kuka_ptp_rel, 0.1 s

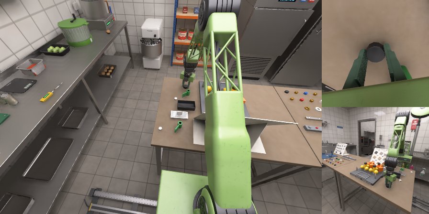R joints -7 53 96 0 31 28, 906 109 5, 0 0 -100, -35 -94 0, 35. Torso joints 715. Base. Camera 16 205 772, 64 9 -77, 13 -99 0

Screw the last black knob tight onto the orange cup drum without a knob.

GRIP(0.0)
